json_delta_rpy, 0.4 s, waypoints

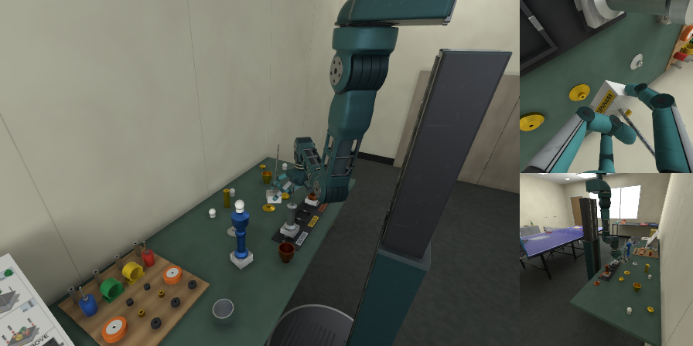R 345 -156 114, 48 41 -77, 63 45 63, 57, tips 0 30 107, 35 20 156, -34 20 156. Base. Camera -50 648 697, 46 -75 -47, -85 -52 1

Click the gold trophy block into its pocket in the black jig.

{"arm": {"position": {"x": -86.0, "y": -39.0, "z": -36.7}, "rotation": {"roll": -1.2, "pitch": 0.5, "yaw": -25.8}, "grip": 0.28, "thumb": {"thumb_x": 0.0, "thumb_y": 0.3, "thumb_z": -0.3}, "index": {"index_x": -10.9, "index_y": -6.9, "index_z": -2.3}, "middle": {"middle_x": 11.0, "middle_y": -6.5, "middle_z": -2.4}}, "base": {"forward": 0.1, "left": 0.0, "turn_left": 0.0}}
